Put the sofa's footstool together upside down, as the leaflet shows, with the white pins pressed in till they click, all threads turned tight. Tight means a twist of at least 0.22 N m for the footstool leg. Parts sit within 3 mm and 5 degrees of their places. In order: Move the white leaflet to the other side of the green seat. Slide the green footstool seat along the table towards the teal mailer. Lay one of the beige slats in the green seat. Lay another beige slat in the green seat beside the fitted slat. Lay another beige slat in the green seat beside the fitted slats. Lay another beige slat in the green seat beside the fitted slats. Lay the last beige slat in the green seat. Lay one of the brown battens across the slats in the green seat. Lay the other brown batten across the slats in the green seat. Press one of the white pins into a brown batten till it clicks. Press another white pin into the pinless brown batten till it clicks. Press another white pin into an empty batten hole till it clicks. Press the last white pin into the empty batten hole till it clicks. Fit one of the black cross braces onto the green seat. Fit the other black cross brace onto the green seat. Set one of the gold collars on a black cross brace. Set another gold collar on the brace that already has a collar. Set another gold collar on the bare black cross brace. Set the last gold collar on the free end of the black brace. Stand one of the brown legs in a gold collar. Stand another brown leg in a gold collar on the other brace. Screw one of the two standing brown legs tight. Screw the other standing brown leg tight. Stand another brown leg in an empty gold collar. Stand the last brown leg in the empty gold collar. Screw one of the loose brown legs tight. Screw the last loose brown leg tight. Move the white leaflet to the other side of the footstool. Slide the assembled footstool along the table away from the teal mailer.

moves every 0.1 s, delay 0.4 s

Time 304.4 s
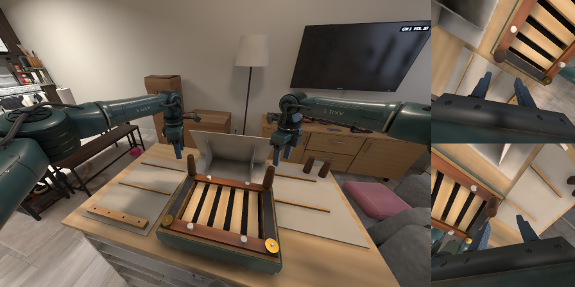C531 R568584358508600499579494560056e603526295 L464585370503600500509500400050e423530306

R536503503499482491500 L454515476500502498500
R535503503498482492500 L461522479499502498500
R536502503498482492500 L475527486
R537502504499482492500 L489526494500501499500
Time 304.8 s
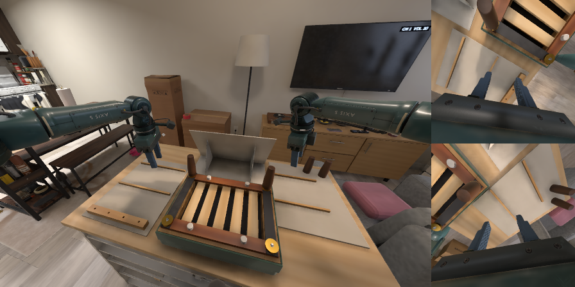C531 R583585358520598500560488579056e606525292 L443588359507600501504500400050e401530294

R537503504499482492500 L497517498
R536503503499482492500
R535502503499482492500
R535502503498483492500
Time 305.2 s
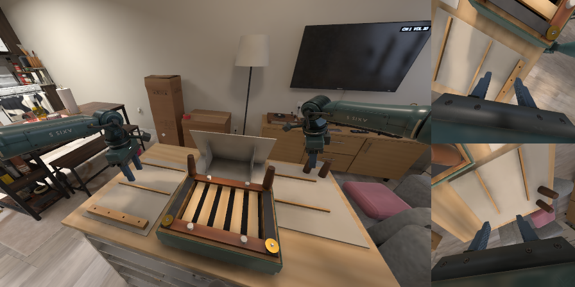C531 R599586359531595504536485592056e611526289 L427597350509600500502500400050e388535284

R535502504498483492500e509499489
R535501504499482492500
R535501504499482492500
R535502504499482492500
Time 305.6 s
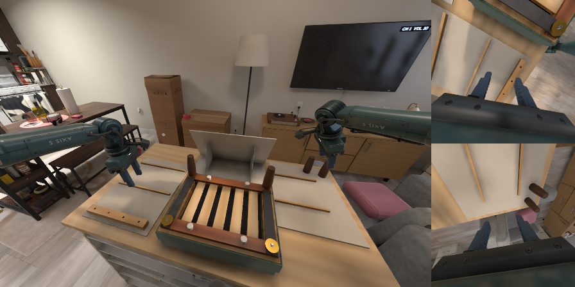C531 R614587361540591511509484598056e616527284 L426601349510600501501501400050e387537283

R535502504499482491500
R535501503499482491500
R534501504499483492500e511510487
R535503504499483492500e511512487
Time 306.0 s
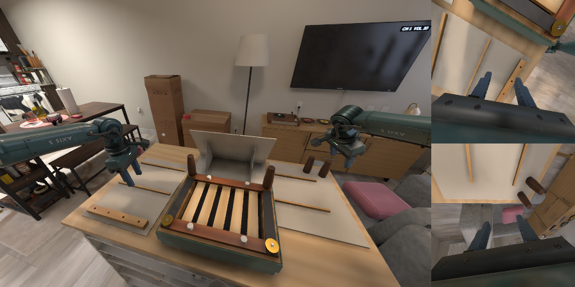C531 R631588362547586521478488597056e621528278 L426601350510600501501500400050e387537283

R534511504498483492500
R532521504498483492500
R523536503499488494500
R513546502500493497500
